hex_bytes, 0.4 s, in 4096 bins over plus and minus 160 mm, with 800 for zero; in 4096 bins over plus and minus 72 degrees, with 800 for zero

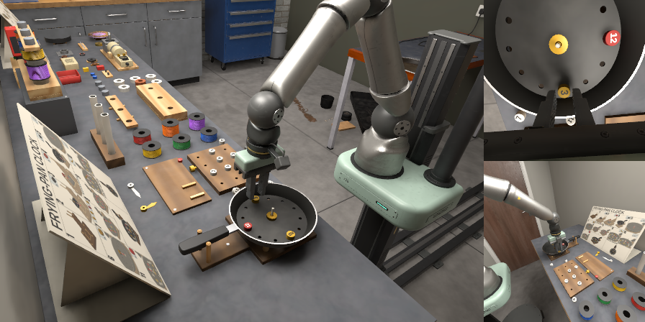R 67 535 637, -1 100 -1, -85 -1 -53, 22. Camera 600, 3 57 82, 100 -6 0

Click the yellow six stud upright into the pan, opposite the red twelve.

6F384C6FF7EA85AAB4BB7
